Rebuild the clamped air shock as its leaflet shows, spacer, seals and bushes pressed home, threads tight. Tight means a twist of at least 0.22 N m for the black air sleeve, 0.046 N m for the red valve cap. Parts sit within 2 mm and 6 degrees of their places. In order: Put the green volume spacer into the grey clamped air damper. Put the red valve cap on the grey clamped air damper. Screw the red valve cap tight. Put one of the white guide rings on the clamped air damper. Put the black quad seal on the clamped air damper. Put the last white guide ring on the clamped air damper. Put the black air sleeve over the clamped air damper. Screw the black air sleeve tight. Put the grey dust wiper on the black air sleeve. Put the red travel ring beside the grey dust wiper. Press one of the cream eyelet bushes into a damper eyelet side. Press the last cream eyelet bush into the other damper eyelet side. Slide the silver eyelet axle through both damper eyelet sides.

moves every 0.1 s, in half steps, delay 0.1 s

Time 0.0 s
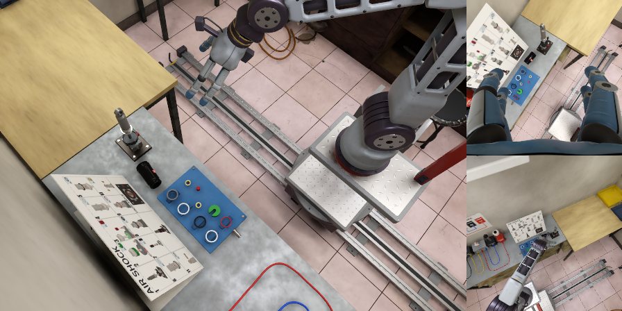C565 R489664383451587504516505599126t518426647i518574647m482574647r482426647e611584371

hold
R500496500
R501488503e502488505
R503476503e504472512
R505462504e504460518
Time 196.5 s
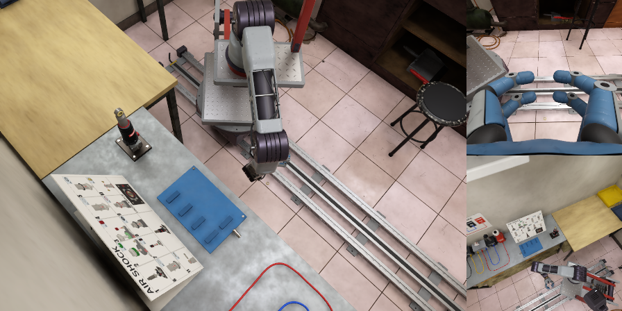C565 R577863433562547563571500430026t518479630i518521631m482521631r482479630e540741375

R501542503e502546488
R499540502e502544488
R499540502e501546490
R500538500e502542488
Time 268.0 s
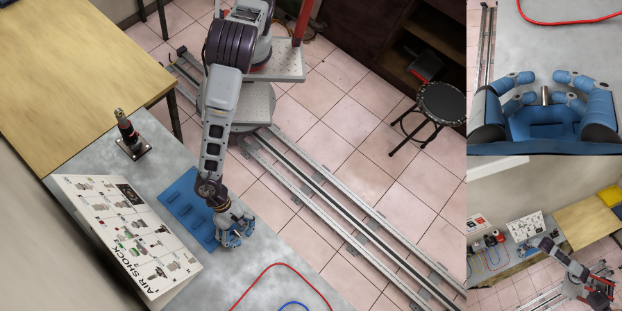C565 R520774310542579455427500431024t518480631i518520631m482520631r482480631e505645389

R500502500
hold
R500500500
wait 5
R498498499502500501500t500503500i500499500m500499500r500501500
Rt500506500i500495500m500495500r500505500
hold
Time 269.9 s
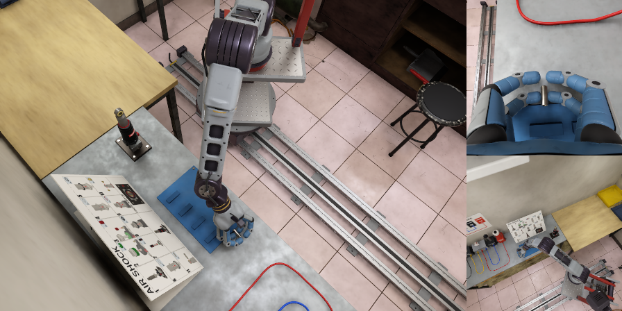C565 R520773310542579456427500431006t518488629i518510629m482512630r482488630e505645389

Rt500503499i500497499m500493497r500507497
Rt500502500
Rt500501500
Ri500499500
hold
R501498498
hold
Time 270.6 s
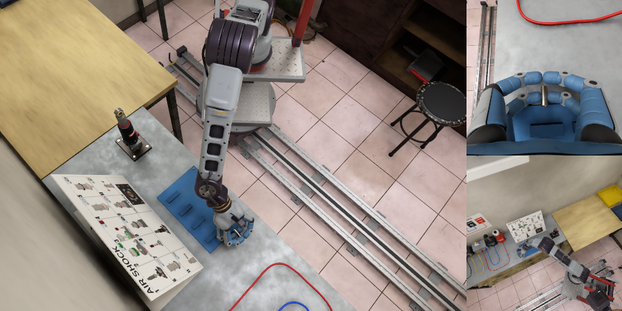C565 R520773310542579456427500431000t518491628i518506628m482511630r482488630e505645389

R500494500
R500488500
R500480500
R500476500
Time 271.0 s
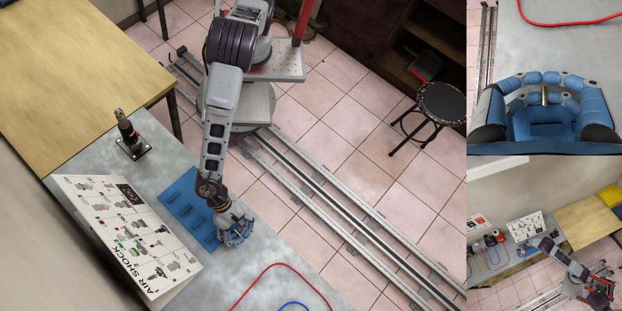C565 R520772310542579456427500431000t518490628i518506628m482511630r482488630e505644390

R500474500
R500476500
R500480500
R500488500
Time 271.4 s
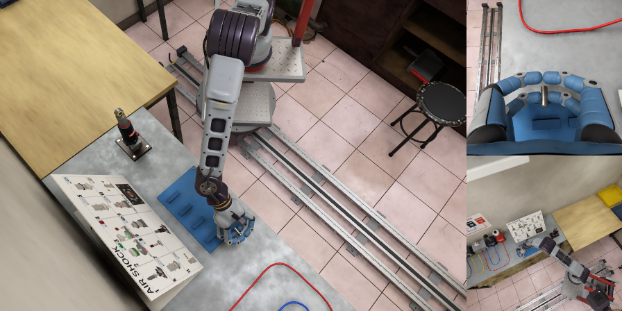C565 R520767309542579456427500431000t518490628i518506628m482511630r482488630e505641392

R500494500
hold
hold
hold
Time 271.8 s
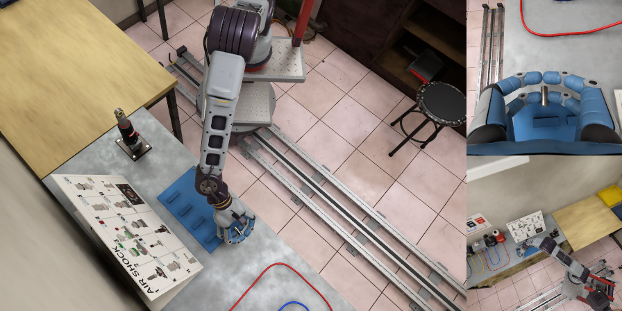C565 R520765309542579456427500431000t518490628i518506628m482511630r482488630e506640393

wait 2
R489486509498500499500
R476468519499500497500
R464446532497500497500
R455434538497500497500
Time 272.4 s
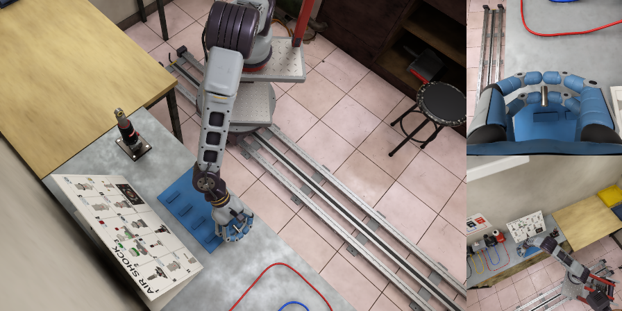C565 R518762311543579455427500431000t518490628i518506628m482511630r482488630e504637395

R447424545495498496500
R444424546496498494500
R441424550496498494500
R438428551496498494500
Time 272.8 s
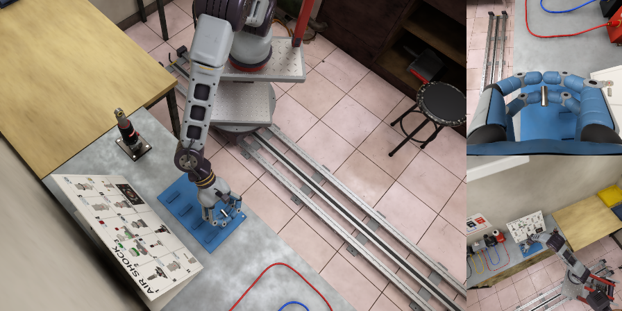C565 R508747320545576453428500431000t518490628i518506628m482511630r482488630e499626406

R435432554
R433436555497500497500
R430438556496498494500
R427444558496498494500
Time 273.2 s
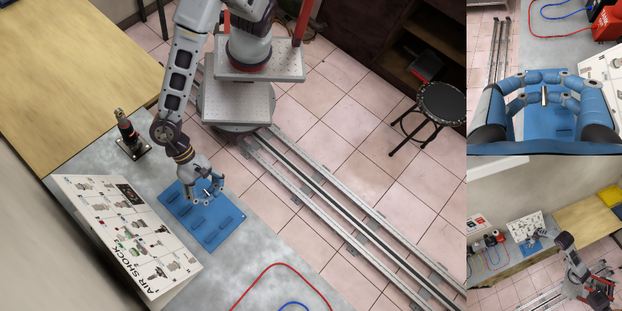C565 R494733331547573450428500431000t518490628i518506628m482511630r482488630e494617419

R425448559496498494500
R424450561495498496500
R424452561495498496500
R426452561496500494500
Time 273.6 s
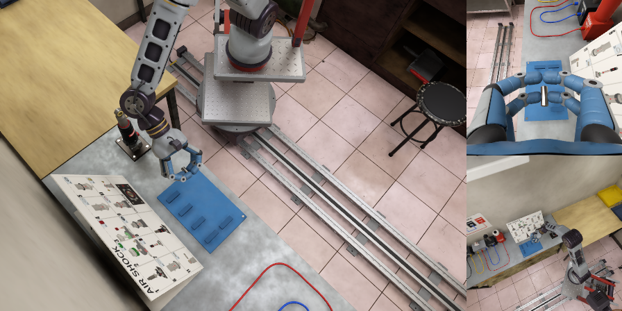C565 R479721343551569448429500430000t518490628i518506628m482511630r482488630e488613430

R424456563498500495500
R421462564498498495500
R420470566497498497500
R420476568497498497500
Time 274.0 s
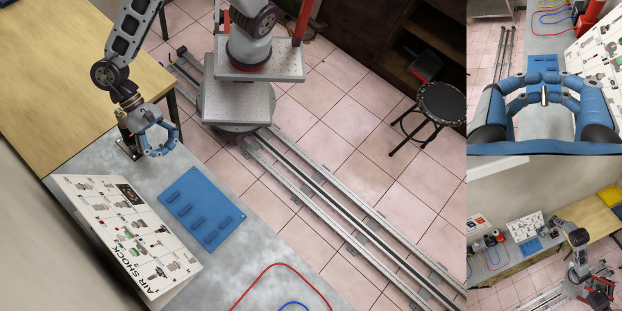C565 R463712356553565446429500430000t518490628i518506628m482511630r482488630e483611439

R419482570497500497500
R419490570498500495500
R422494566497500497500
R429496560497498497500
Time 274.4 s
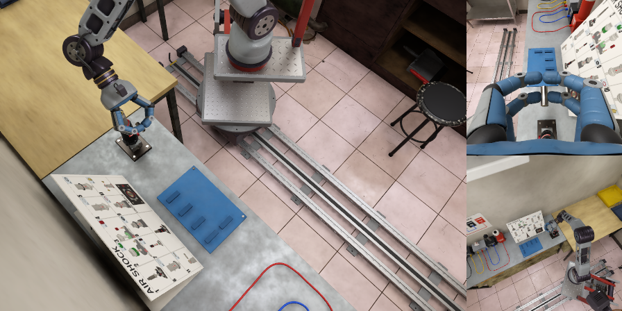C565 R446707370555562445429500429000t518490628i518506628m482511630r482488630e475612446

R445496549
R461500535
R479498518500500500500
hold
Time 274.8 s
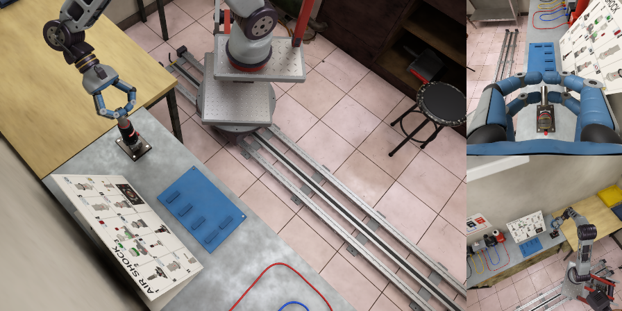C565 R434707381557561444430500429000t518490628i518506628m482511630r482488630e468615450

hold
hold
hold
R487502513
R473502529
